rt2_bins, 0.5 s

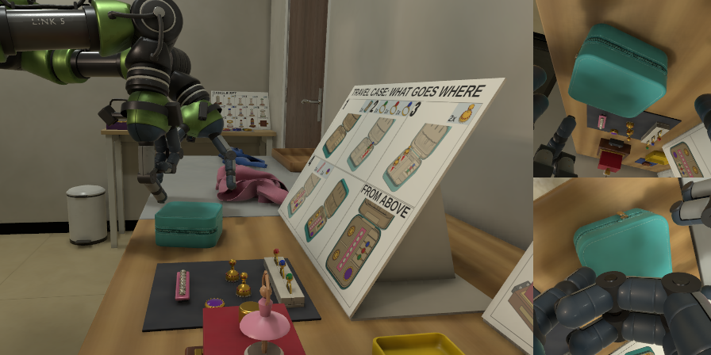R 435 -6 900, 9 34 -94, 12 93 35, 0, tips 0 -29 147, 12 -22 97, -12 -22 97. L 459 82 892, 5 -50 -87, 93 33 -14, 114, tips 0 66 145, 12 -64 147, -12 -65 147. Base. Camera 633 -631 1040, -6 98 -20, 100 7 3

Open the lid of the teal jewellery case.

0 137 122 126 119 89 242 255 128 128 128 128 128 128 128 128 128 119 153 134 154 162 245 25 128 128 128 128 128 128 128 128 128 128 128 128
